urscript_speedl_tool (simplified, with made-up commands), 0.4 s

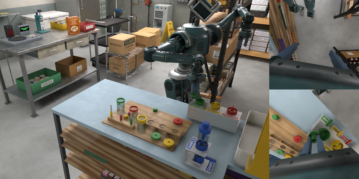R 391 676 1264, -1 100 0, 93 1 36, 17. L 845 510 1707, 0 100 0, 74 0 67, 110. Base. Camera 861, 1 47 88, 100 -1 0

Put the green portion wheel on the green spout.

right: speedl(in_tool([-0.050, 0.083, 0.032, 0.00, 0.01, -0.30]), a=5)
right: rq_move(221)
left: speedl(in_tool([0.000, 0.000, 0.000, 0.00, 0.00, 0.00]), a=5)
left: rq_move(0)
set_base([0.000, 0.000, 0.000])
